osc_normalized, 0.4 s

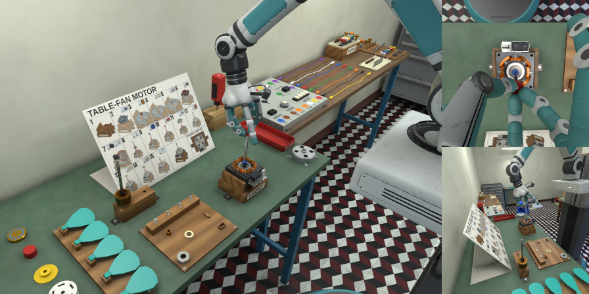R 525 105 217, -32 0 -95, 77 58 -26, 7, tips 0 -11 145, 89 -29 145, 7 9 145, -7 10 145, -89 -29 145. Base. Camera 4 819 761, 54 -62 -57, -74 -68 4

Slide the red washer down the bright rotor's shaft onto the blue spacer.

[-0.020, 0.001, -0.019, 0.006, -0.073, 0.000, 1.00, 0.000, 0.000, 0.000, 0.000, 0.000, 0.000, 0.000, 0.000, 0.000, 0.000, 0.000, 0.000, 0.000, 0.000, 0.000, 0.000, 0.000, 0.000]
